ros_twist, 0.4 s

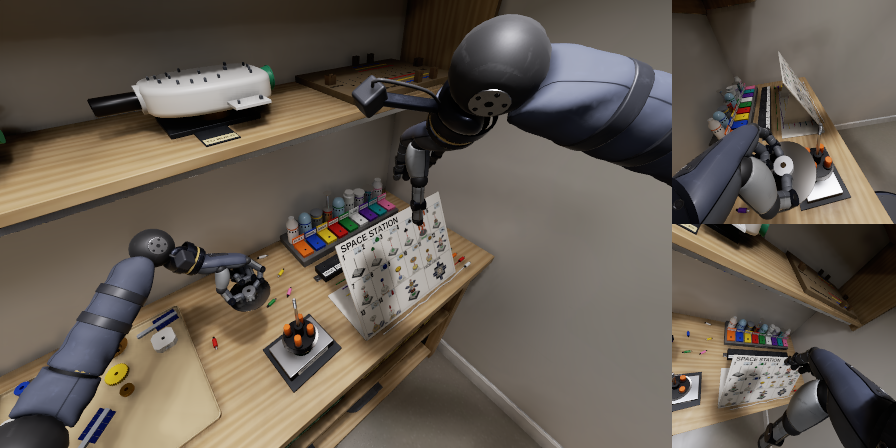R 493 -129 528, 0 0 -100, 100 0 0, 96, tips 15 -12 123, 21 106 124, 4 106 125, -13 107 122, -28 104 102. L 520 181 236, -31 -35 -88, -74 67 0, 14, tips 18 -26 106, 18 -67 108, 6 -44 66, -10 -42 59, -21 -41 53. Base. Head -2 41. Camera 135 -3 775, 76 -3 -65, -3 -100 0

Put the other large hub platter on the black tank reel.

right_twist: {linear: {x: 0.000, y: 0.000, z: 0.000}, angular: {x: 0.00, y: 0.00, z: 0.00}}
right_gripper: {position: 0.096}
right_thumb: {thumb_x: 0.000, thumb_y: 0.000, thumb_z: 0.000}
right_index: {index_x: 0.000, index_y: 0.000, index_z: 0.000}
right_middle: {middle_x: 0.000, middle_y: 0.000, middle_z: 0.000}
right_ring: {ring_x: 0.000, ring_y: 0.000, ring_z: 0.000}
right_little: {little_x: 0.000, little_y: 0.000, little_z: 0.000}
left_twist: {linear: {x: 0.022, y: -0.096, z: 0.048}, angular: {x: 0.00, y: 0.00, z: 0.00}}
left_gripper: {position: 0.011}
left_thumb: {thumb_x: 0.000, thumb_y: 0.000, thumb_z: 0.000}
left_index: {index_x: 0.000, index_y: 0.000, index_z: 0.000}
left_middle: {middle_x: 0.000, middle_y: 0.000, middle_z: 0.000}
left_ring: {ring_x: 0.000, ring_y: 0.000, ring_z: 0.000}
left_little: {little_x: 0.000, little_y: 0.000, little_z: 0.000}
cmd_vel: {linear: {x: 0.000, y: 0.000}, angular: {z: 0.000}}
head: {pan: 0.00, tilt: 0.00}
